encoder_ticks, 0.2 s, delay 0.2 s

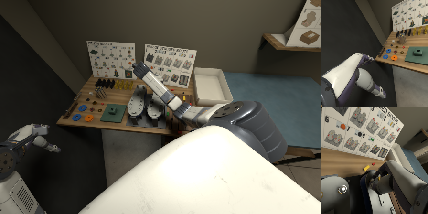R joints 30 19 -11 90 -17 -115 79, 563 -381 132, 0 0 -100, 8 -100 0, 4, tips 16 33 124, 16 59 125, 6 45 62, -11 43 56, -22 42 51. L joints 19 18 -10 135 12 -102 28, 497 197 253, 18 -9 -98, -98 -8 -18, 96, tips 15 12 123, 21 -106 124, 4 -106 125, -13 -107 122, -28 -104 102. Torso joints 819. Base. Head -40 54. Camera 106 -47 672, 45 -37 -81, -64 -77 0
2393,2261,1921,3073,1856,737,2945,4,16,33,124,16,59,125,6,45,62,-11,43,56,-22,42,51,2260,2254,1934,3581,2186,888,2361,96,15,12,123,21,-106,124,4,-106,125,-13,-107,122,-28,-104,102,819,0,0,2048,1599,2666

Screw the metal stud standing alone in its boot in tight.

2376,2270,1927,3104,1871,763,2890,11,16,29,124,15,64,126,6,45,62,-11,44,56,-22,42,51,2260,2254,1934,3582,2186,888,2361,96,15,12,123,21,-106,124,4,-106,125,-13,-107,122,-28,-104,102,819,0,0,2048,1599,2666
